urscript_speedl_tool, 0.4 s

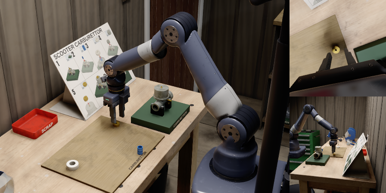R -110 965 1522, 1 100 0, 57 0 82, 43. Base. Camera 1017, 0 50 87, 100 0 0

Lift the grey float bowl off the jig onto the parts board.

speedl(in_tool([-0.068, 0.131, -0.169, -0.07, 0.01, 0.30]), a=5)
rq_move(122)
set_base([0.000, 0.000, 0.000])
